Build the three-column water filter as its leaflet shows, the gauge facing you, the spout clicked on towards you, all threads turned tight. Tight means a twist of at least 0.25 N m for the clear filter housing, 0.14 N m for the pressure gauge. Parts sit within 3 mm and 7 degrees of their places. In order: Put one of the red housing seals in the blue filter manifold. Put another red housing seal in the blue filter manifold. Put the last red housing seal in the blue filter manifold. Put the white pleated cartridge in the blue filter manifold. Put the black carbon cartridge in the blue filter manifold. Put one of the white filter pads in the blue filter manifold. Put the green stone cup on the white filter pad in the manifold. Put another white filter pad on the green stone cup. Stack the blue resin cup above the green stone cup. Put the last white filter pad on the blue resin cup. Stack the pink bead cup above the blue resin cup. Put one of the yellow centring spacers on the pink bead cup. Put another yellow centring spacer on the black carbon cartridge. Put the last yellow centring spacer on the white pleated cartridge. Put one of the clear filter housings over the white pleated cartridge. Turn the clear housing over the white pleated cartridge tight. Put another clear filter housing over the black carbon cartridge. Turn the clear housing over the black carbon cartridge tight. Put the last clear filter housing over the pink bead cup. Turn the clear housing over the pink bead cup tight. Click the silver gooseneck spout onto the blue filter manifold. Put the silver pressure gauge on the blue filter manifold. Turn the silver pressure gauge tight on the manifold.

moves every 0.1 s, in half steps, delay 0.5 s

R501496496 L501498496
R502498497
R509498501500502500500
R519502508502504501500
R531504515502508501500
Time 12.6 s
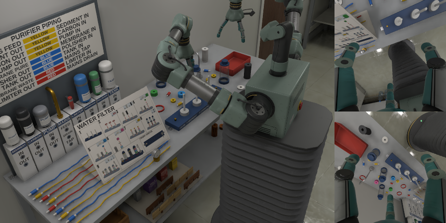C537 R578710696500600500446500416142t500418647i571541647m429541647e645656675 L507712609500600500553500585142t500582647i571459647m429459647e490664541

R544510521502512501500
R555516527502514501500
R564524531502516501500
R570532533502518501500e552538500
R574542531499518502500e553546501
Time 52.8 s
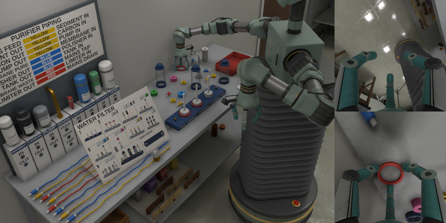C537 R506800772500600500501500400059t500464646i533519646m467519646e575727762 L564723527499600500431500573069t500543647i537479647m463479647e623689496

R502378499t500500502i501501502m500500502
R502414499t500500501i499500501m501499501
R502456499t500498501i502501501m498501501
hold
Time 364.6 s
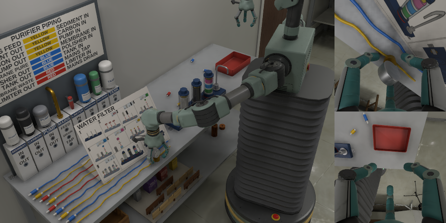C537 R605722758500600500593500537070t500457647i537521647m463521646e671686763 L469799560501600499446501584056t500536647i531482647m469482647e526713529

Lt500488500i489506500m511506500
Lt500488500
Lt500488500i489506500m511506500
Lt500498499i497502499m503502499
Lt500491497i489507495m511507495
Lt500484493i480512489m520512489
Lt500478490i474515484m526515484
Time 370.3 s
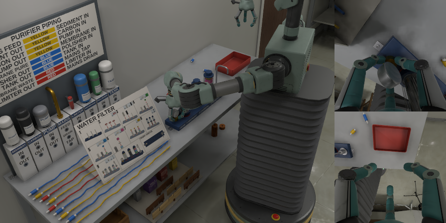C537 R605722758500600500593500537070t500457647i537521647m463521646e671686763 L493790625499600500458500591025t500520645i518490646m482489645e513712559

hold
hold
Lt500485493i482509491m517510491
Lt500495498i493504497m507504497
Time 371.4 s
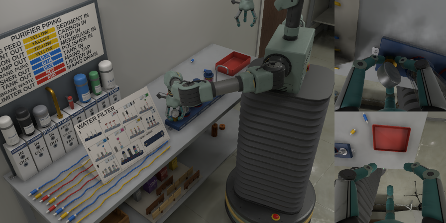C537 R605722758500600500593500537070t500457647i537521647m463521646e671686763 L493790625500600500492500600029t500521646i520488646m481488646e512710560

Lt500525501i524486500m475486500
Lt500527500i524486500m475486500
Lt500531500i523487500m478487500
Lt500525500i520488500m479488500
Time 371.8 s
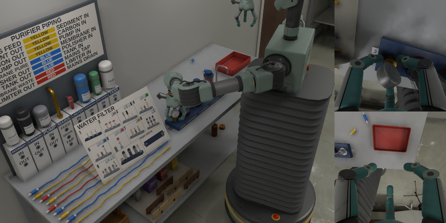C537 R605722758500600500593500537070t500457647i537521647m463521646e671686763 L494791625500600499492501600050t500533646i529483646m472484646e512710560

Lt500514500
Lt500505500i507496500m492495499
Lt500502500i502499500
Lt500503499
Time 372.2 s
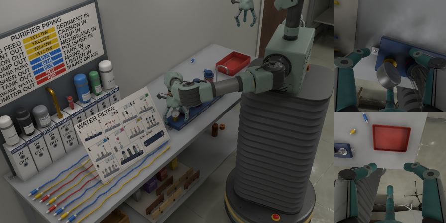C537 R605722758500600500593500537070t500457647i537521647m463521646e671686763 L494791625500600499492501600116t500566647i557467647m444467647e512710560

L504494495500498500500
L510478485500492500500t500500499
L517460472500484500500t500499500
L519458463500478500500
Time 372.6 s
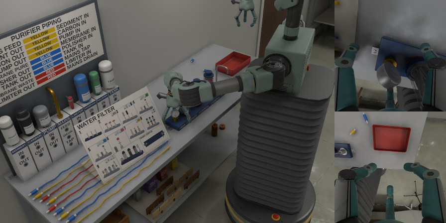C537 R605722758500600500593500537070t500457647i537521647m463521646e671686763 L494791625500600499492501600142t500581647i571459647m430459647e512710560

L520468462500476500500
L520478462500476500500
L519480463500476500500
L520486462500476500500
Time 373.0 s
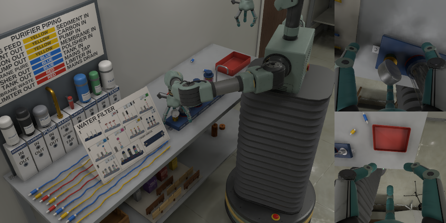C537 R605722758500600500593500537070t500457647i537521647m463521646e671686763 L495788623500600499488501599142t500582646i571459647m429459647e513709557

L524492460500474500500
L537498466500468500500
L548498476501462498500
L551498484501460498500
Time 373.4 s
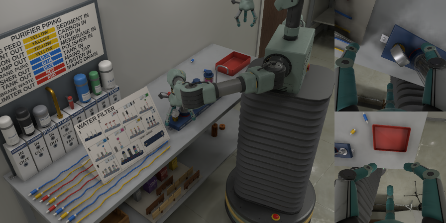C537 R605722758500600500593500537070t500457647i537521647m463521646e671686763 L498783616500600500473500596142t500582647i571459647m429459646e515707550

L546498481500460500500
L528500474500468500500
L508500470500476500500t500496502
L485500471500486500500
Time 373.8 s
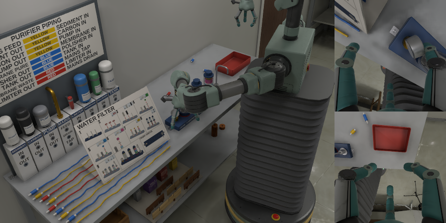C537 R605722758500600500593500537070t500457647i537521647m463521646e671686763 L504782610500600500455500589142t500584646i571459647m429459646e518707543

L469500478
L461500493
L462500507t500502499
L470498519500498500500t500504498
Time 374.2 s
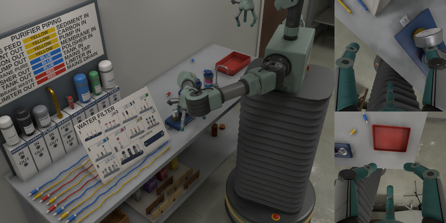C537 R605722758500600500593500537070t500457647i537521647m463521646e671686763 L511782607500600500439500579142t500583646i571459647m429459646e520709539

L479498530t500506498
L495498536t500508497
L510498538t500507497
L523498531t500506498
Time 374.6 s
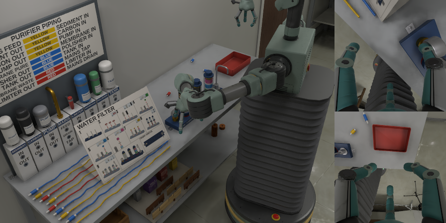C537 R605722758500600500593500537070t500457647i537521647m463521646e671686763 L505782605500600500436500577142t500576649i571459647m429459646e520708538

L534498522
L539498507
L541498493t500497501
L533500478t500495502
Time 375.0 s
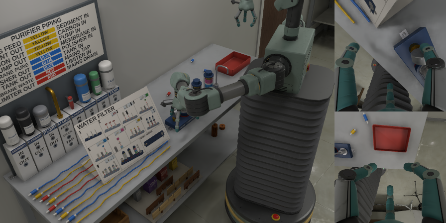C537 R604722758500600500593500537070t500457647i537521647m463521646e671686763 L502782610500600500434500575142t500583646i571459647m429459646e518709543

L523500467t500493502
L509500463t500493503
L496500459t500493503
L481500464t500494502
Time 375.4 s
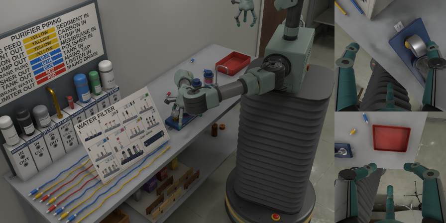C537 R605722758500600500593500537070t500457647i537521647m463521646e671686763 L507782613500600500435500576142t500588644i571459647m429459646e517709545

L467500471
L461500490
L462500504t500502500
L472498520t500504499
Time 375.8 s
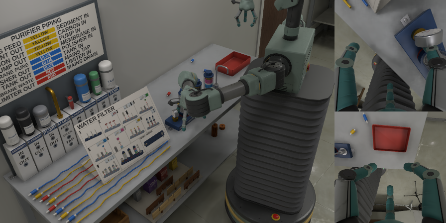C537 R605722758500600500593500537070t500457647i537521647m463521646e671686763 L511782608500600500437500577142t500583646i571459647m429459646e519709539

L479498530t500507498e484494534
L495496536t500508497
L507496538t500508497
L523498531t500507498
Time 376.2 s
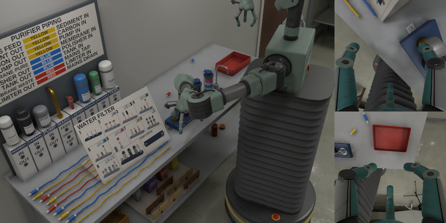C537 R605722758500600500593500537070t500457647i537521647m463521646e671686763 L505783605500600500435500576142t500575648i571459647m429459646e520709538

L534500522
L539500507
L539500495t500497501
L534498479t500495502
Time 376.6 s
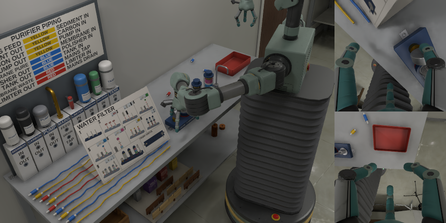C537 R605721758500600500593500537070t500457647i537521647m463521646e671686763 L502783609500600500434500575142t500580647i571459647m429459646e518708542

L525498469t500494502
L510500461t500493502
L497500460t500493502
L483500464t500494502
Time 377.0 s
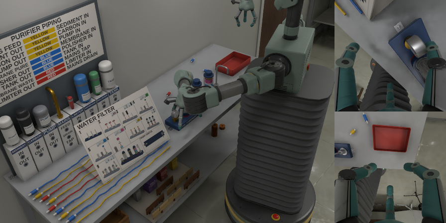C537 R605722758500600500593500537070t500457647i537521647m463521646e671686763 L508783613500600500435500576142t500588644i571459647m429459646e517709545

L468500472t500496502
L459500486
L462500501t500502500
L470498516t500504499
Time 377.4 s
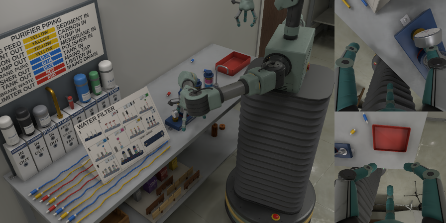C537 R605722758500600500593500537070t500457647i537521647m463521646e671686763 L511783609500600500436500577142t500584645i571459647m429459646e519709541

L478498528t500507498
L491496535t500508497
L505496536t500508497
L522496533t500507497
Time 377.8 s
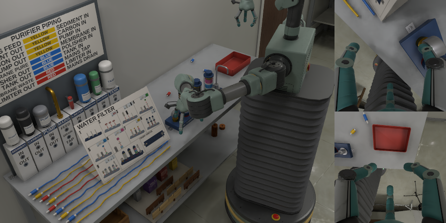C537 R605722758500600500593500537070t500457647i537521647m463521646e671686763 L505783605500600500436500576142t500575649i571459647m429459646e520708538

L529498528
L509500529t500501499
L483506535t500498500
L456516544t500497501
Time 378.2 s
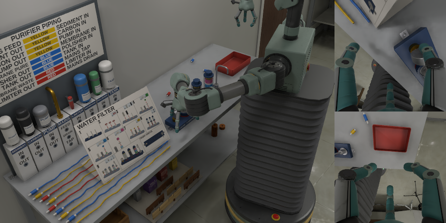C537 R604722758500600500593500537070t500457647i537521647m463521646e671686763 L502783610500600500434500575142t500582647i571459647m429459646e518709543

L446526546t500497501
L461522532
L483510514t500498501
Lt500499501
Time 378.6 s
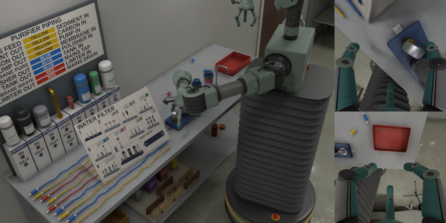C537 R605722758500600500593500537070t500457647i537521647m463521646e671686763 L504783615500600500435500576142t500586645i571459647m429459646e516709546

hold
hold
L491508508
L481518515
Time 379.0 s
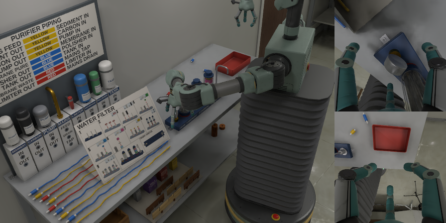C537 R605722758500600500593500537070t500457647i537521647m463521646e671686763 L496788622501600499435501576142t500583646i571459647m429459646e514712556

L483518514
hold
hold
hold
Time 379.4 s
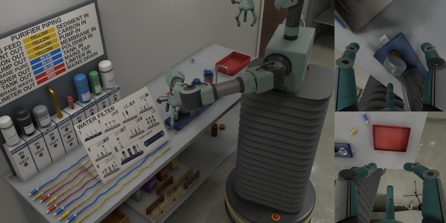C537 R605722758500600500593500537070t500457647i537521647m463521646e671686763 L495788623500600500435500576142t500582647i571459647m429459646e513712557

L503498497t500501498i501500498m501501499
Lt500494502i492505503m509506503
Lt500480507i486508505m514508505
Lt500480506i486508504m514508504
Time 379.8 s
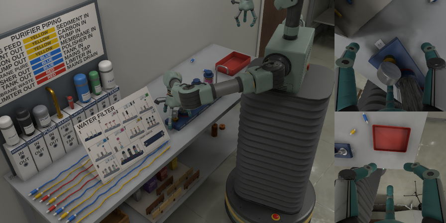C537 R605722758500600500593500537070t500457647i537521647m463521646e671686763 L493790625500600500435500576142t500582647i571459647m429459646e513713559

Lt500480505i486508504m514508503
Lt500485502i486508502m514508502
Lt500487501i486508501m514508501
Lt500490500i486508501m514508501
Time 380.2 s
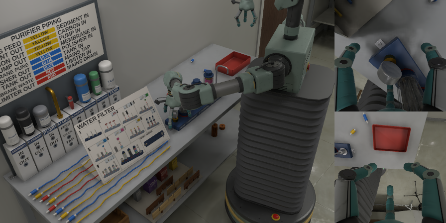C537 R605722758500600500593500537070t500457647i537521647m463521646e671686763 L493790625500600500435500576141t500579647i568461647m433462647e513713559

Lt500492500i486508500m514508500
Lt500492499i488507499m512507499
Lt500492498
Lt500493498i494503498m506504498
